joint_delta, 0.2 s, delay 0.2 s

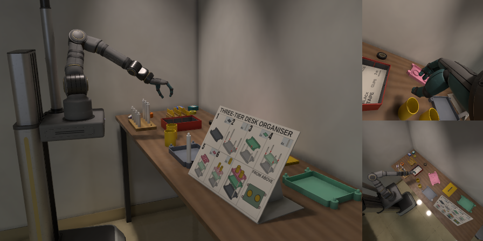R joints -97 40 -84 128 91 6 -32, 503 106 220, 32 8 -94, 89 -37 27, 32, tips 13 17 105, 18 62 105, 3 62 105. Torso joints 572. Base. Camera 217 -1719 580, 19 95 -26, 98 -20 -2

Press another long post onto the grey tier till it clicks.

R435568496429281663659500t500500500i500500500m500500500
